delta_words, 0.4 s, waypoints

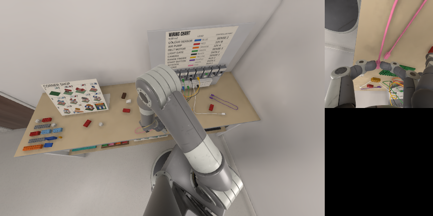R 7 874 305, 35 90 27, -49 -7 87, 7, tips 0 -18 157, 30 123 158, 0 12 160, -30 121 160. Base. Head 33 62. Camera 923, 0 88 47, 100 0 0

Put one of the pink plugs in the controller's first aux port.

R up 5 close 7t500507496i500504498m500489494r500505496 B500500500
